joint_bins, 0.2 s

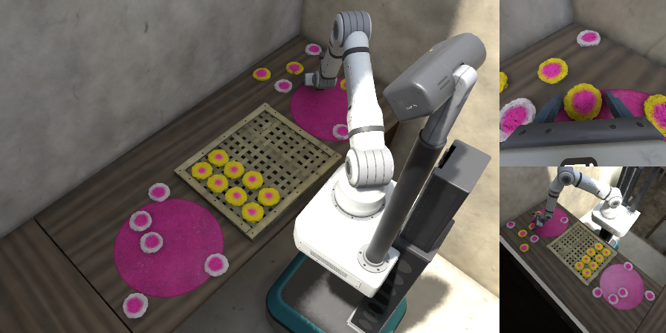R joints 46 56 105 3 -28 -2, 523 -488 19, 49 -55 -68, -74 -67 1, 84. Torso joints 544. Base. Camera -155 822 1360, 36 -47 -80, -79 -62 1

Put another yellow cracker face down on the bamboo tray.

128 128 127 128 131 128 188 128 128 128 128
